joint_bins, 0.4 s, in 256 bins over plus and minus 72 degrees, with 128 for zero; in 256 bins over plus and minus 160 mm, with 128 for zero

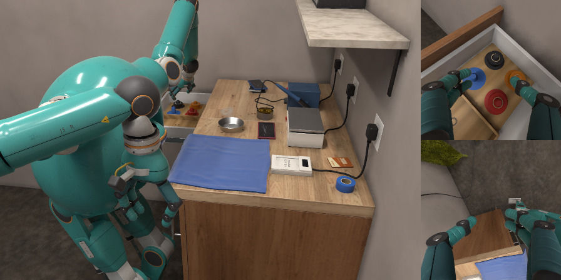R joints 92 101 -45 121 113 -101 -131, 379 -336 318, 0 -1 -100, -100 1 0, 50, tips 0 -34 145, 12 33 146, -12 33 146. L joints 45 135 -127 113 -125 21 81, -139 710 117, -47 40 -79, 54 84 11, 67, tips 0 43 146, 12 -42 147, -12 -41 147. Torso joints 422. Base. Camera 701 -760 757, -37 80 -47, 91 41 -1

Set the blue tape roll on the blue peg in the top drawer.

128 128 128 128 128 128 128 102 128 128 128 128 128 128 128 128 128 123 139 160 159 132 168 139 137 128 128 128 128 128 128 128 128 128 129 128 128 128
